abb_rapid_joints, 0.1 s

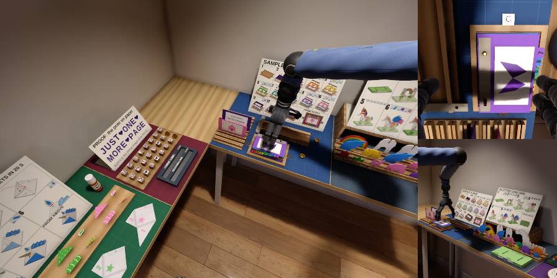R joints 95 35 -117 89 -65 4 -13, 826 -248 866, -1 1 -100, -92 38 1, 141, tips 0 -82 177, 15 81 179, -15 81 178. Torso joints 775. Base. Camera 136 1 1587, 65 6 -75, 9 -100 0
MoveAbsJ [94.8,34.9,-117.4,89.3,-65.1,4.5,-13.1], vmax, fine, tool0;
g_MoveTo 140.6;
Set_thumb [0.0,-81.9,177.0];
Set_index [15.2,81.3,178.6];
Set_middle [-15.2,81.1,178.5];
Set_torso [774.6];
Set_base [0.0,0.0,0.0];

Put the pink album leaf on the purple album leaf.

MoveAbsJ [94.2,35.9,-114.0,89.6,-66.4,6.2,-1.5], vmax, fine, tool0;
g_MoveTo 125.2;
Set_thumb [0.0,-74.9,177.0];
Set_index [15.2,70.7,178.5];
Set_middle [-15.2,70.5,178.4];
Set_base [-0.1,0.0,0.0];
